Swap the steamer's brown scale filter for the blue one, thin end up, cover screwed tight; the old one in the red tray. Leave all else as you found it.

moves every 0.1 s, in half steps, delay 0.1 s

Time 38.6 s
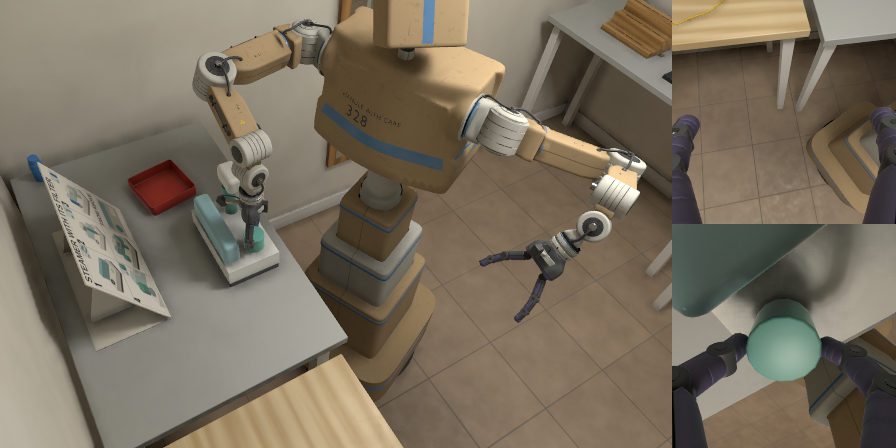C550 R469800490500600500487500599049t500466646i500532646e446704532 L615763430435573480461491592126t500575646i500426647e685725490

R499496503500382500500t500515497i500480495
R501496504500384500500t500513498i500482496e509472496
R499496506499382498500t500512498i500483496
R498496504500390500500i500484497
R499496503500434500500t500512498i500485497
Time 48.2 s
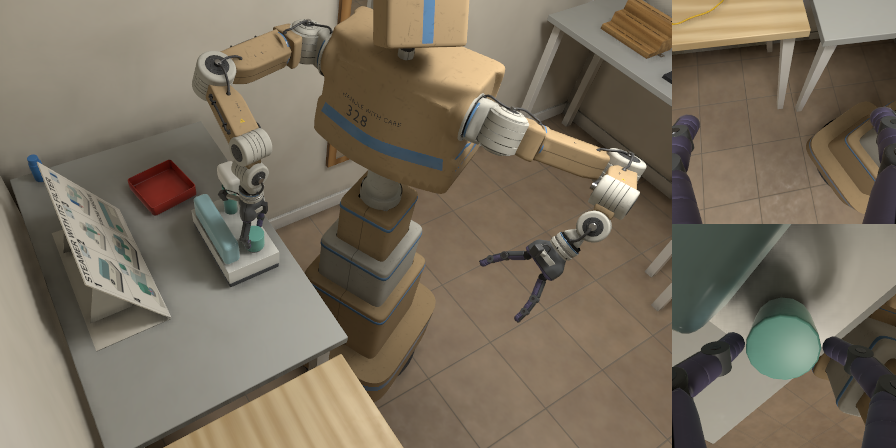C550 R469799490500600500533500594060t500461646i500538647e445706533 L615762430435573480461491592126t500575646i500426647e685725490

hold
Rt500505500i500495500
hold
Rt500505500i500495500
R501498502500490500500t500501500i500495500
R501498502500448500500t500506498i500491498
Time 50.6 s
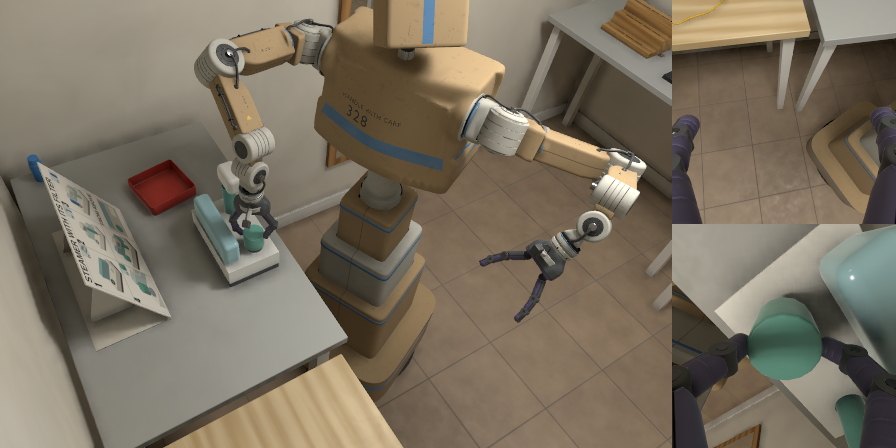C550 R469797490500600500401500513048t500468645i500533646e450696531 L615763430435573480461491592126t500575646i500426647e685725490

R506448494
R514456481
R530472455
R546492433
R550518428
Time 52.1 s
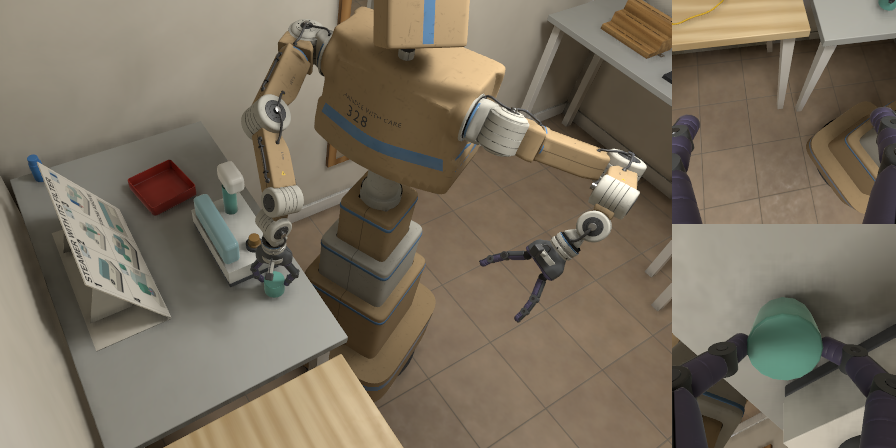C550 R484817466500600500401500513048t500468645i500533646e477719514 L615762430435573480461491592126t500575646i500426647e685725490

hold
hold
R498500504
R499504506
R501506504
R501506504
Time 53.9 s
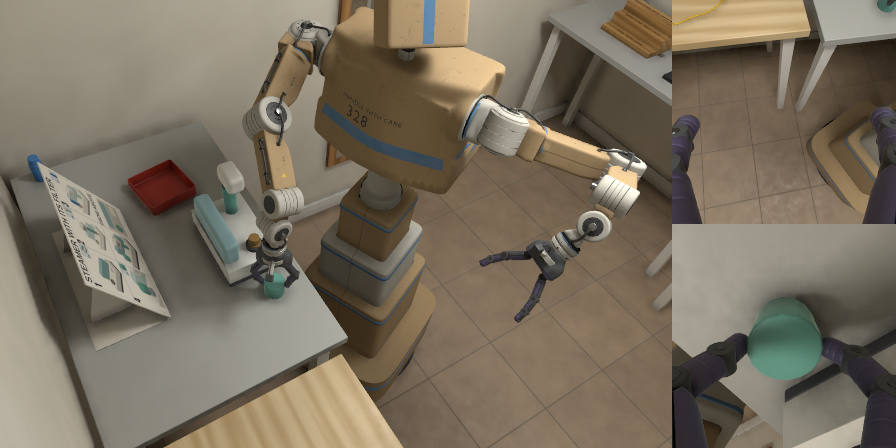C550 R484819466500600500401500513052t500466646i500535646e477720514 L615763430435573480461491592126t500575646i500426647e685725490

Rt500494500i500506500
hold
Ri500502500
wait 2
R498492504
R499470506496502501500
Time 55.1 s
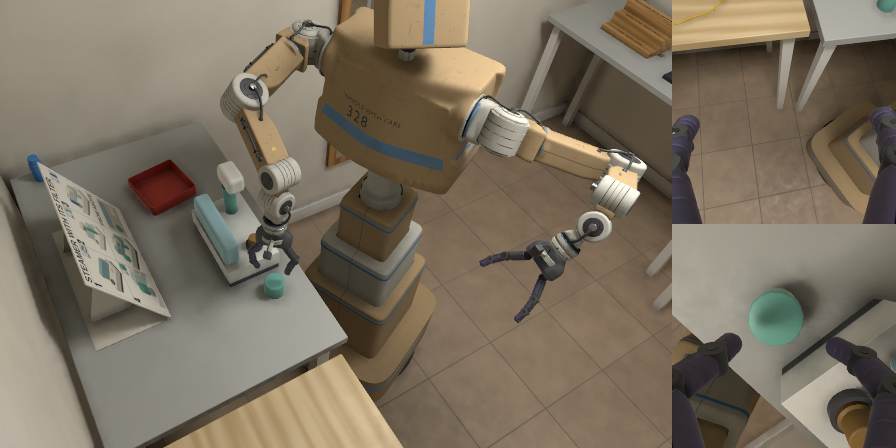C550 R482804470495599486403498522064t500460646i500540646e461707520 L615763429435573480461491592126t500575646i500426647e685725490

R458454577460528513500
R454472582462528511500
R461486570471520507500
R469494555482512505500
R482498534491508504500
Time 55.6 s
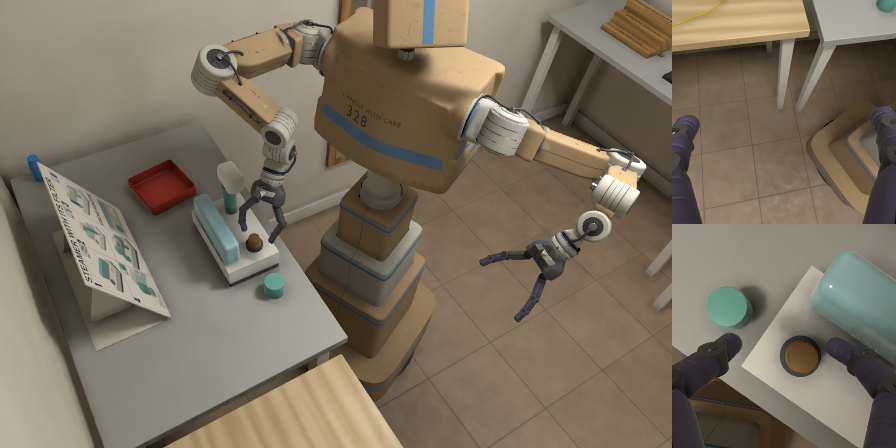C550 R471792489477586454411501546064t500460646i500540646e444702535 L615762430435573480461491592126t500575646i500426647e685725490

hold
hold
hold
hold
hold
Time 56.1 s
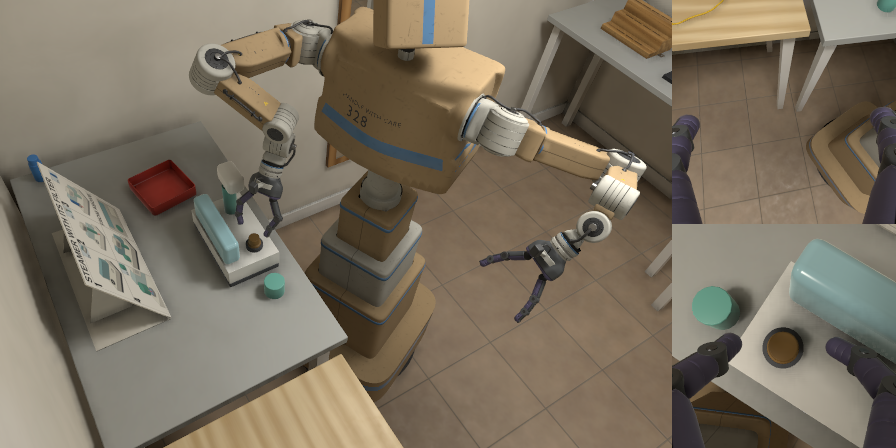C550 R470792491475585453412501548064t500460646i500540646e444702534 L615763429435573480461491592126t500575646i500426647e685725490

R499514503t500505500i500495500
R498530501
R498540501t500505500i500495500
R499544503t500505500i500495500
R499536503i500495500
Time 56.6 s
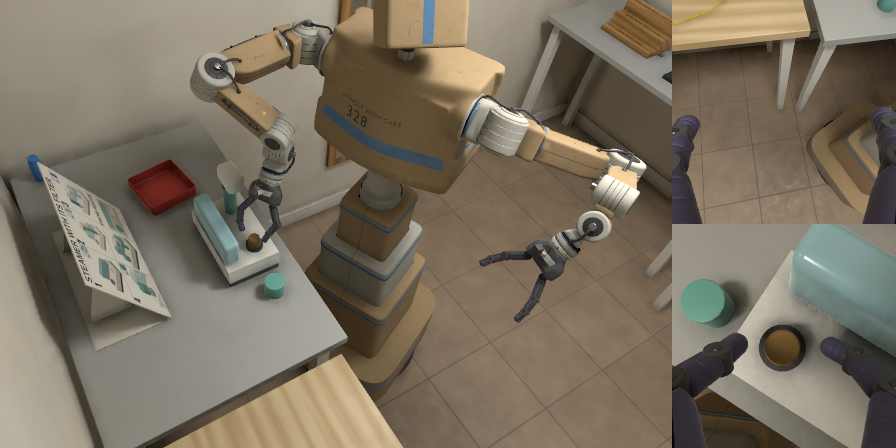C550 R469801491475585453412500548053t500465646i500535646e444710534 L615762429435573480461491592126t500575646i500426647e685725490

R499524503t500501500i500499500
R501510504t500507499i500489498
Rt500500501i500499500
R499498503t500508499i500488498
Rt500498501i500503501
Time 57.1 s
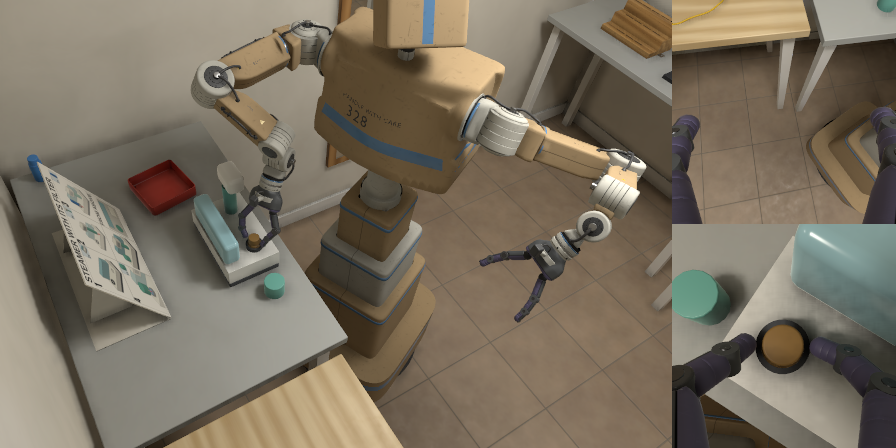C550 R469804491475585453412500548042t500470646i500528646e444713534 L615762430435573480461491592126t500575646i500426647e685725490

Rt500505500i500497501
Rt500505500i500498501
Rt500507498i500490498
Rt500504500i500496500
Rt500503501i500496501
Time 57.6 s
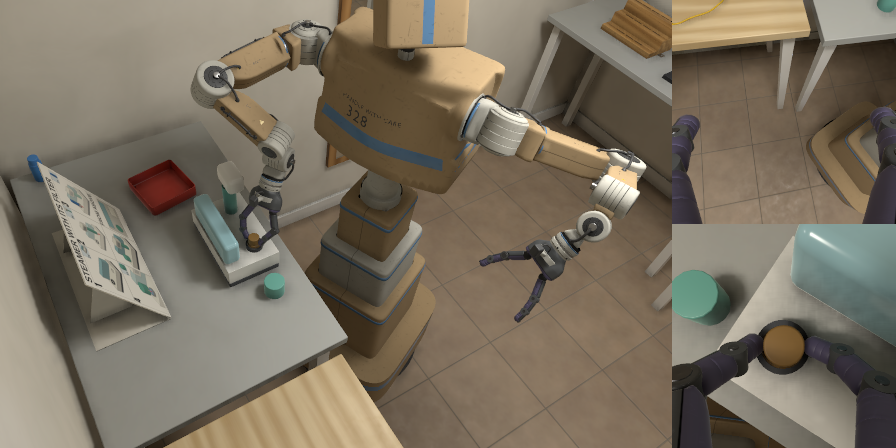C550 R469804491475585453412500548028t500477645i500521646e444713535 L615762430435573480461491592126t500575646i500426647e685725490

Rt500505499i500492498
Rt500515494i500477490
Rt500524488i500465481
R499494503i500465481
R499472503t500525488i500464481
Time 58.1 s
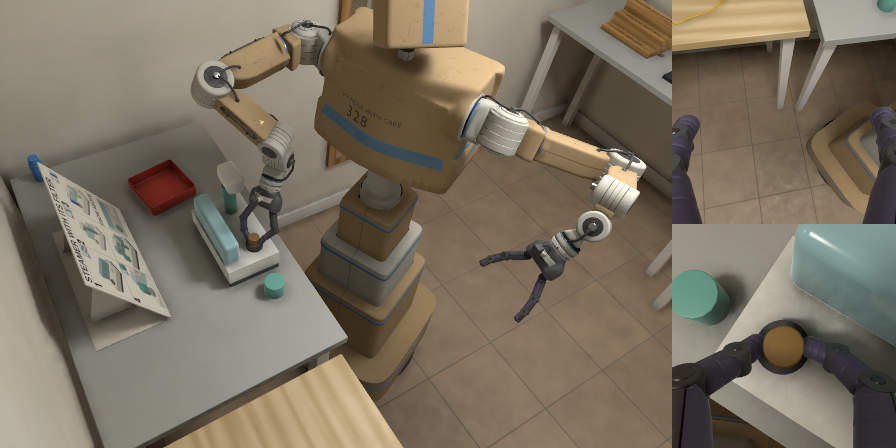C550 R469804491475585453412500548023t500480645i500519645e444713535 L615762430435573480461491592126t500575646i500426647e685725490

R499444503t500524489
R499418503
R499402503e517402500
R498394504500506500500e524382508
R494392506501510502500e528382520
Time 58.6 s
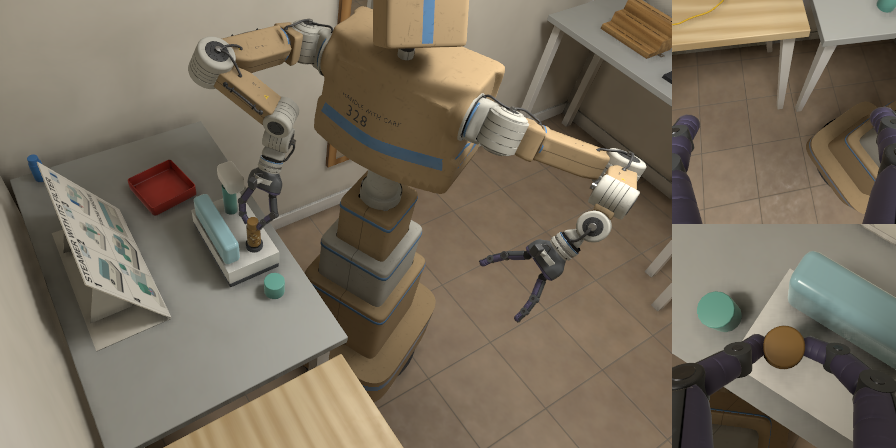C550 R469785491475584453413501548023t500480645i500519645e445698535 L615762430435573480461491592126t500575646i500426647e685725490

R491394511503512501500e526388538
R484396516502514499500e517404554
R474398522500516500500e506420566
R464404529500516500500e507424578
R452416540502516499500e500440589
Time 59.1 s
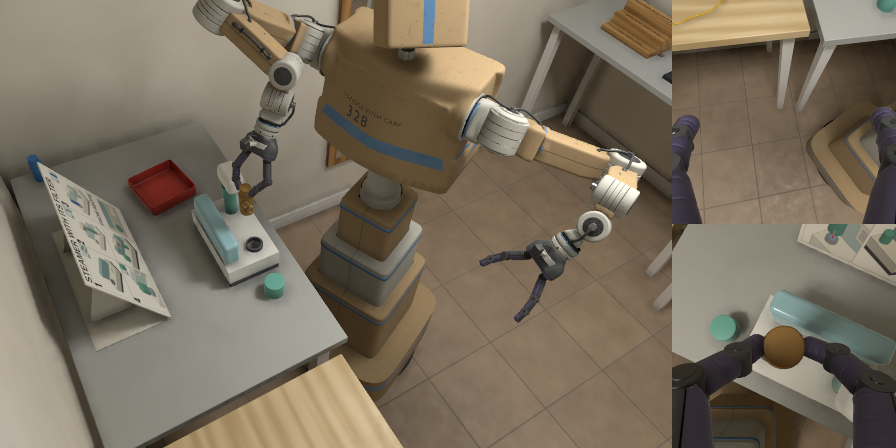C550 R464757495469584456419501559023t500480645i500519645e449670547 L615763430435573480461491592126t500575646i500426647e685725490

R440436550503518501500
R428464558501520502500
R420486564500520500500
R421512566500520500500
R423530564500522500500
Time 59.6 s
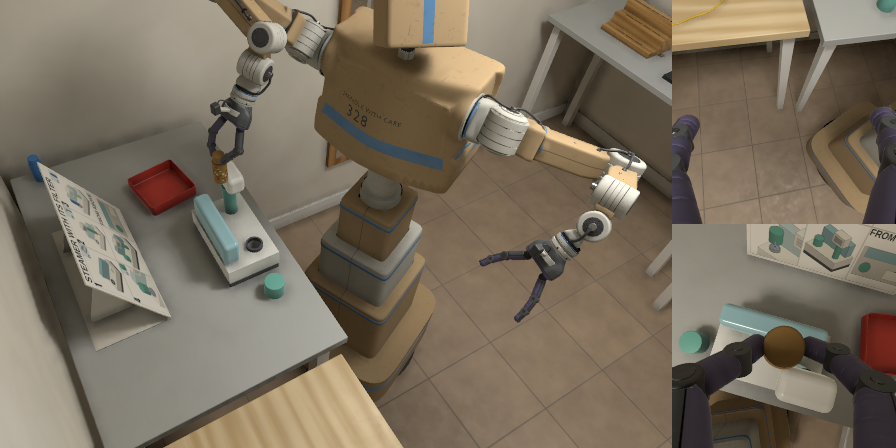C550 R444747512462585463432501573023t500480645i500519645e441667575 L615762430435573480461491592126t500575646i500426647e685725490

R428542558501522502500e465542541
R431550559501520502500e469546540
R434554557501520502500
R434560557500520500500
R435562554500520500500
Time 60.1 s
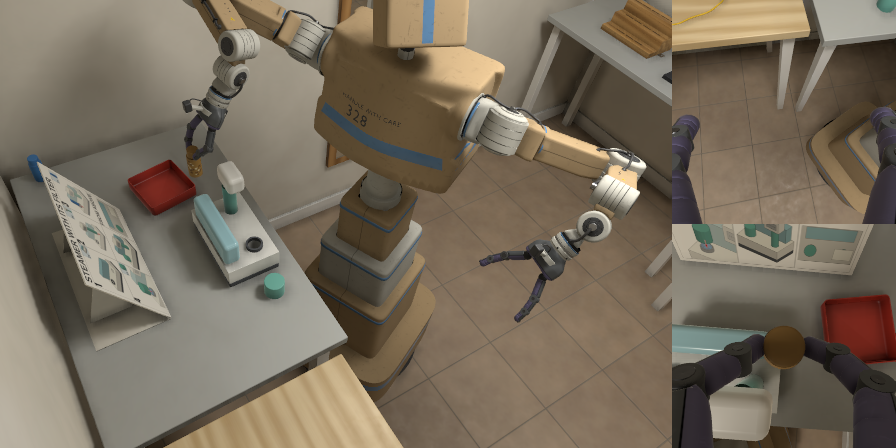C550 R427760526456585471446500584023t500480645i500519645e433678585 L615762430435573480461491592126t500575646i500426647e685725490

R437562553501520502500
R437564553499518503500
R439564549498516501500
R439566549498516501500e497576553
R437566550499516503500e504576555
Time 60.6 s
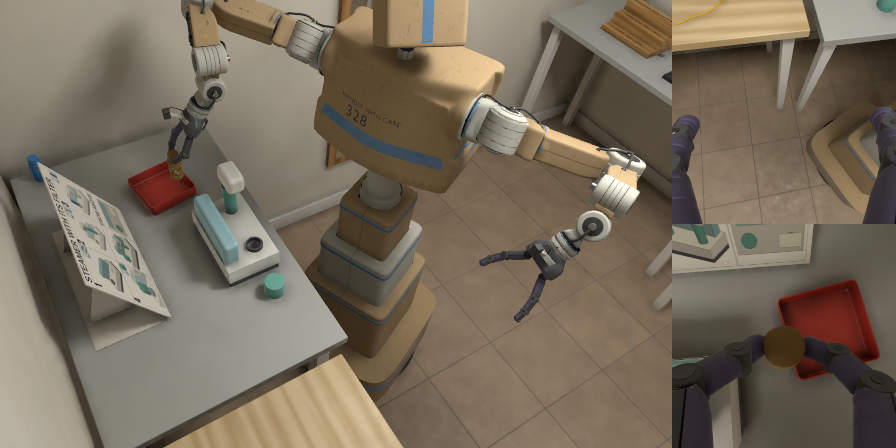C550 R408780541452585480462500593023t500480645i500519645e428701602 L615762430435573480461491592126t500575646i500426647e685725490

R438562552499514503500e511564555
R442556549498512501500e513546551
R450544541498508501500e513526537
R464530529499504503500e510516522
R481514515
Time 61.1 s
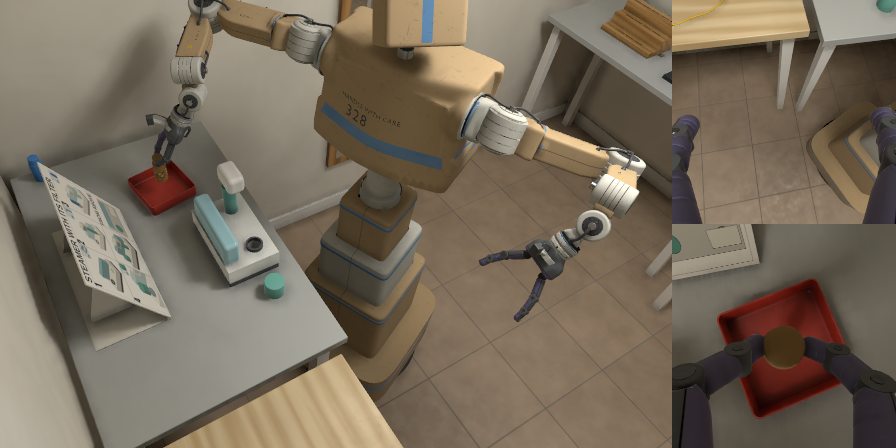C550 R395794552450585485471500596023t500480645i500519645e431711612 L615762430435573480461491592126t500575646i500426647e685725490

hold
R500496500
hold
hold
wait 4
R507514496
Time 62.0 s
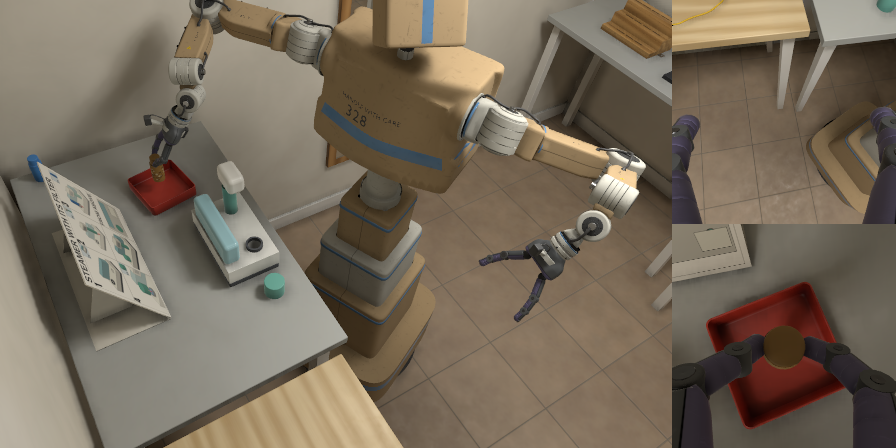C550 R393795553449585485471500596023t500480645i500519645e432712613 L615762430435573480461491592126t500575646i500426647e685725490

R510532493
R508544497
R506548501
R503536501
R501524502e499512496
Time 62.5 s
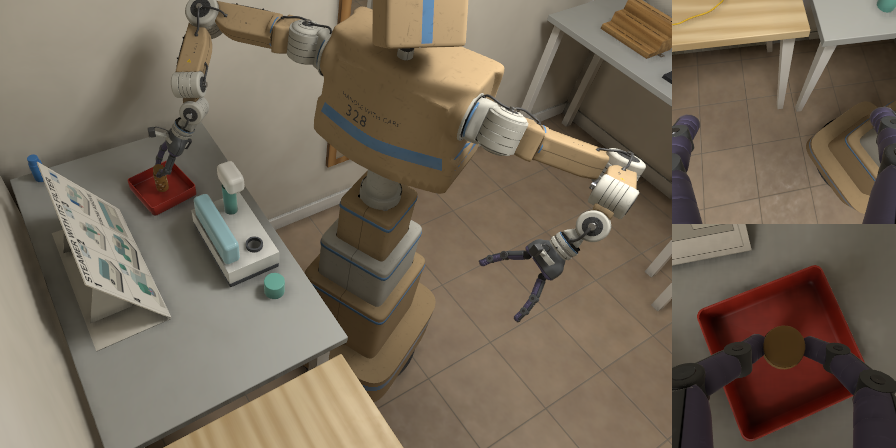C550 R394806552449585485471499596023t500480645i500519645e430713609 L615762430435573480461491592126t500575646i500426647e685725490

hold
R502500503
hold
hold
Rt500518492i500472487
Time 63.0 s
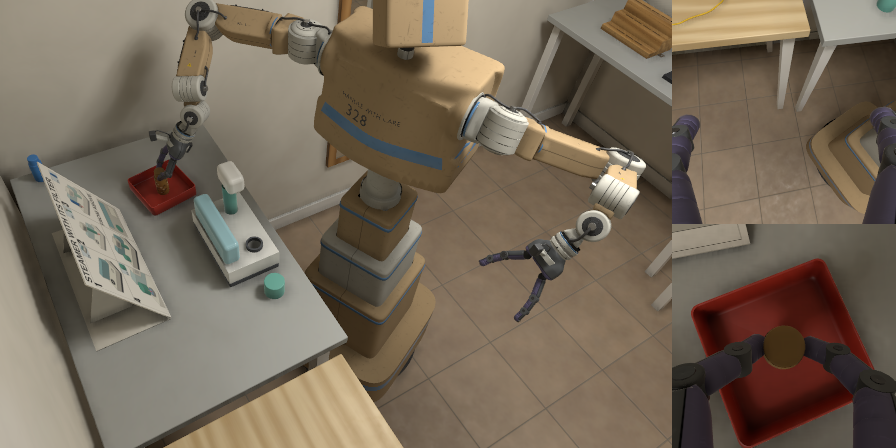C550 R394808552449585485471500596024t500479645i500520646e430715608 L615762430435573480461491592126t500575646i500426647e685724490

Rt500506498i500490497
Rt500499500i500501500
Rt500497500i500503500
Rt500496500i500505500
R500498500t500490500i500511500
Rt500491501i500510501
Rt500494501i500506501
hold
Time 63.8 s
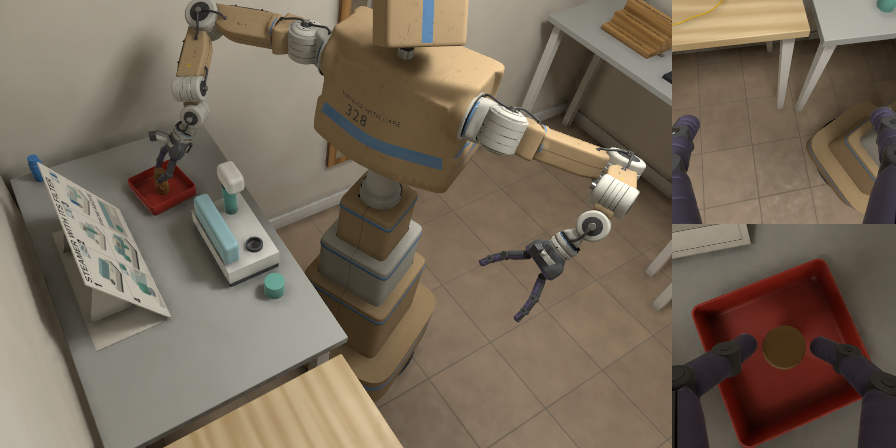C550 R394808552449585485471500596044t500470645i500530646e430715608 L615762430435573480461491592126t500575646i500426647e685724490

hold
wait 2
R501494502
R501478502
R501462504500502500500
R496454519499508503500
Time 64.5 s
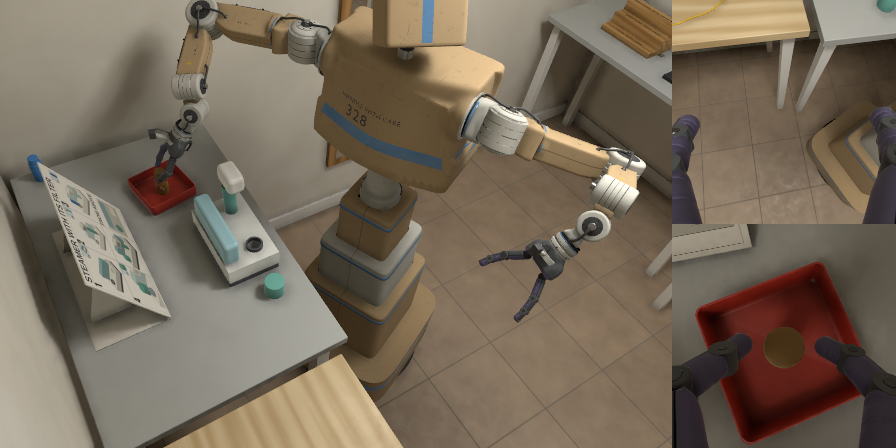C550 R394805552449585485471500596048t500468646i500532647e430714609 L615762430435573480461491592126t500575646i500426647e685724490

R493454539501516504500
R487458559499526506500
R484460576498536508500
R481464583500538510500
R481470578500534510500
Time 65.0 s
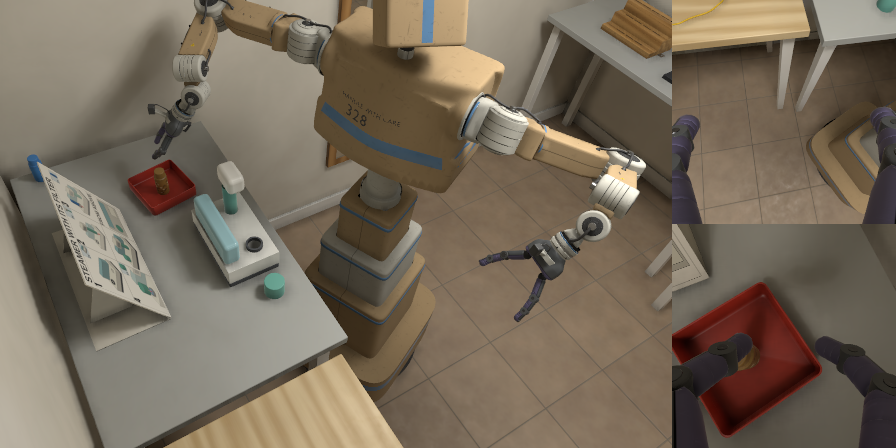C550 R391794567443582496493500600047t500468646i500532647e434713618 L615762430435573480461491592126t500575646i500426647e685724490

R485476563500526507500
R490478550501516504500
R495486528502508503500
hold
hold
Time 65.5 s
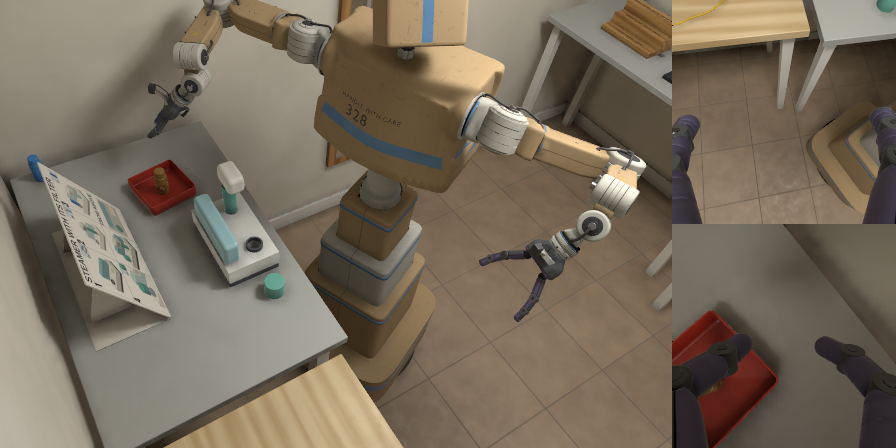C550 R388789580439579506510500600047t500468646i500532647e438714625 L615762430435573480461491592126t500575646i500426647e685724490

R501500502
hold
B500500501
B497496508
B493488520
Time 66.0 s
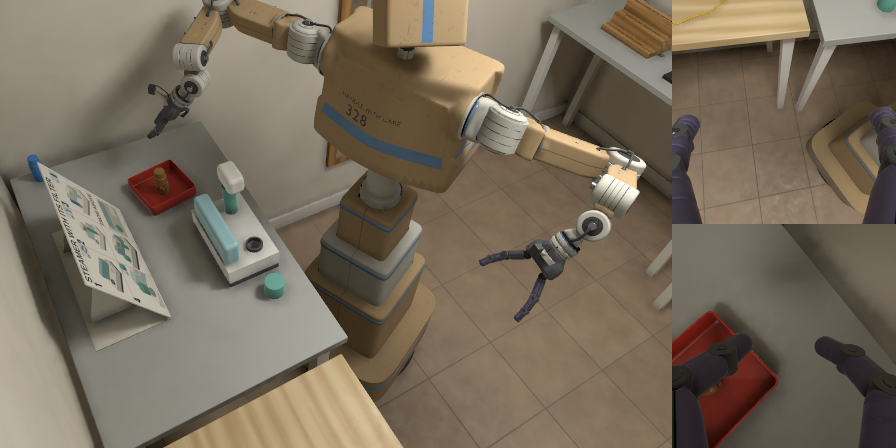C550 R388789579439579506510500600047t500468646i500532647e438714624 L615762430435573479461491592126t500575646i500426647e685724490

B489480535
B485472548
B482466557
B479462566
B478459571
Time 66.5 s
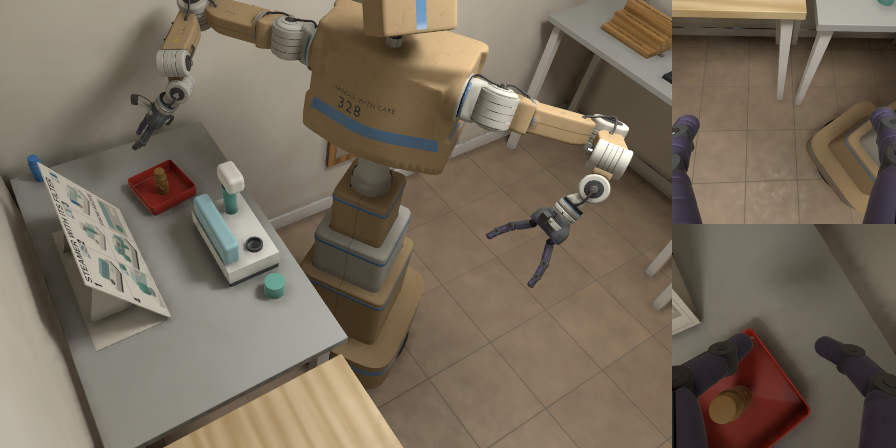C550 R376789562439579494490500600047t500468646i500532647e416714616 L628762459440573467444491582126t500575646i500426647e684725532

B478457572
B479459570
B480461567
B482467557
B485474546
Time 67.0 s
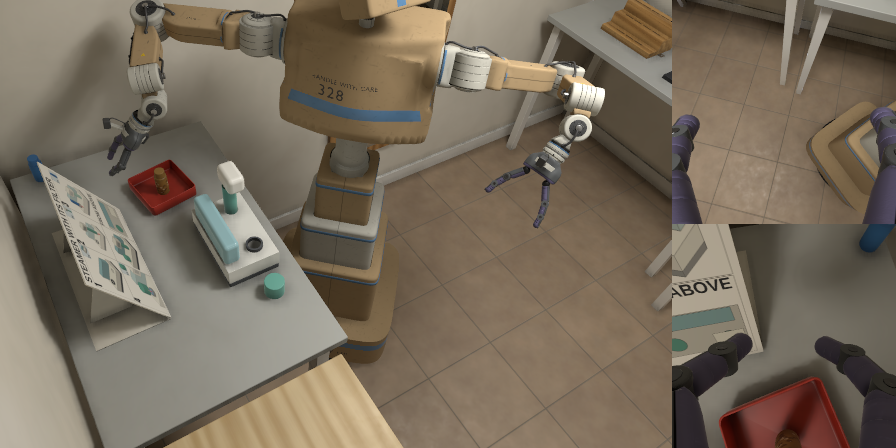C550 R366789538442579480467500594047t500468646i500532647e394714600 L635762497450573454426491567126t500575646i500426647e675724576

R504496499500500500500 B489480533
B494488519
R503496498
hold
hold
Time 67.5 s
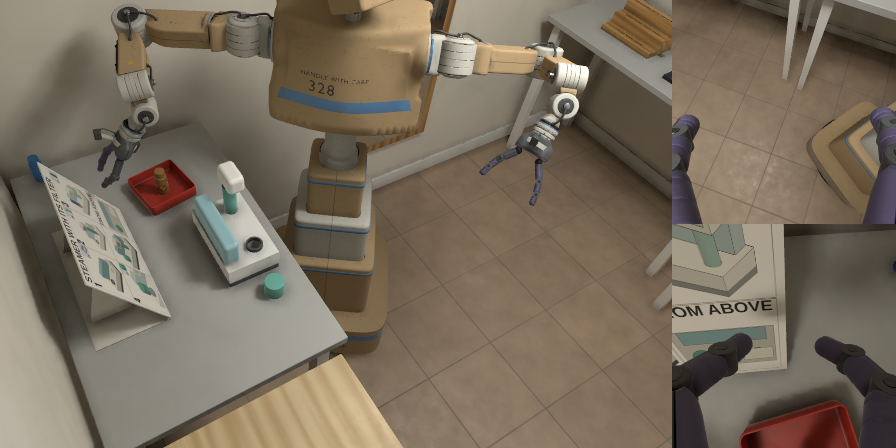C550 R364789528444579475459500591047t500468646i500532647e385714591 L635762511454573450421491560126t500575646i500426647e666724597

hold
hold
hold
hold
hold
R483492521500504500500
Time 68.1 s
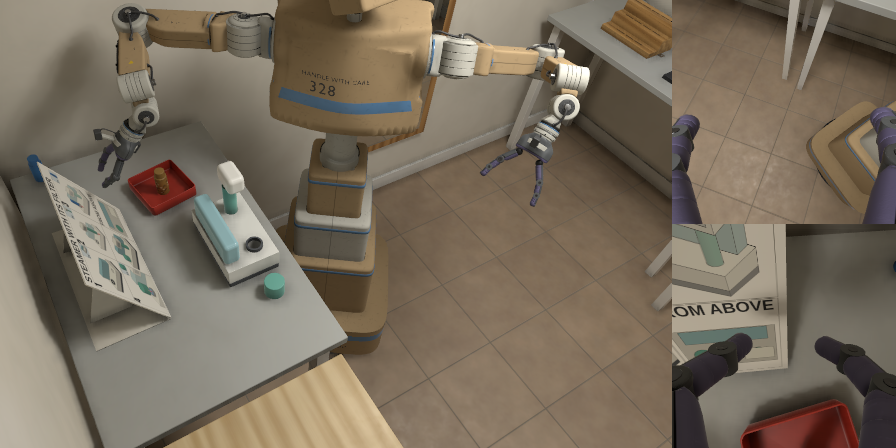C550 R364789528444579475459500591047t500468646i500532647e385714592 L635762510454573450421491560126t500575646i500426647e666724597

R460490541500508500500
R437492557499516503500
R419494562498522504500
R411500558498524504500
R407504556501528504500e503510522
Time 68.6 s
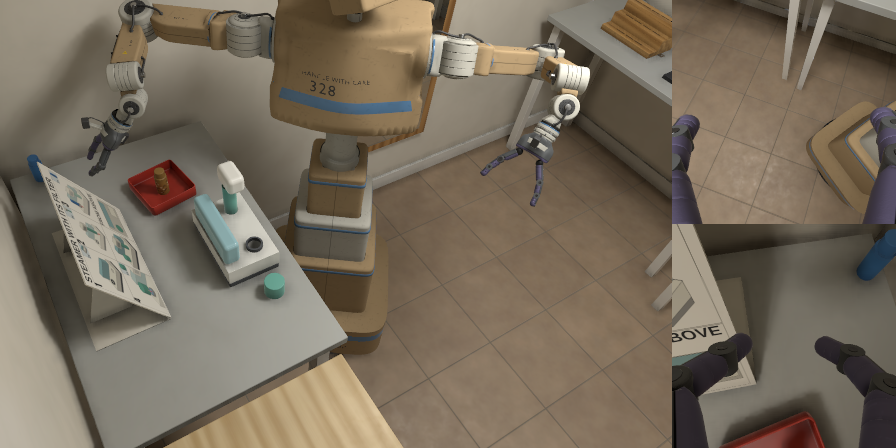C550 R352788539441578481470500595047t500468646i500532647e387715603 L635762510454573450421491560126t500575646i500426647e666724597

R406506550501530504500
R404508543499530506500
R402510540499528506500
R399514537499528506500
R403514532499526506500
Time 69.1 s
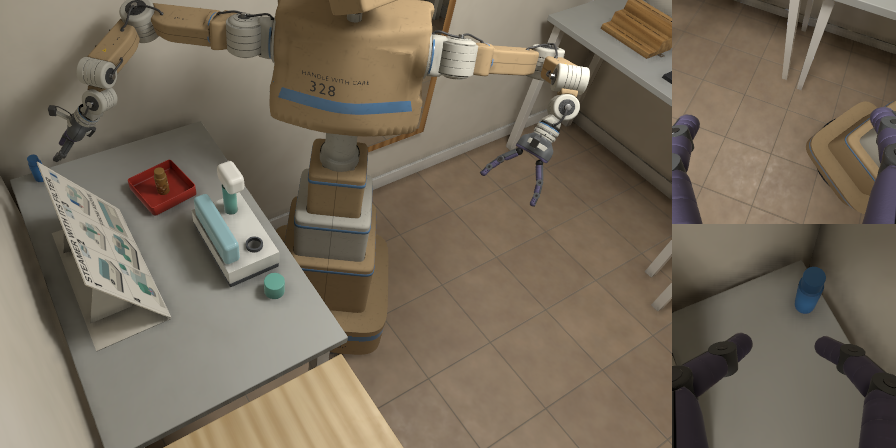C550 R325791553436576498497499600047t500468646i500532647e387715602 L635762510454573450421491561126t500575646i500426647e666725597

R407512527501522504500
R425512517501514504500
R443510509499508503500
R472504505499504503500
R493498500499502503500
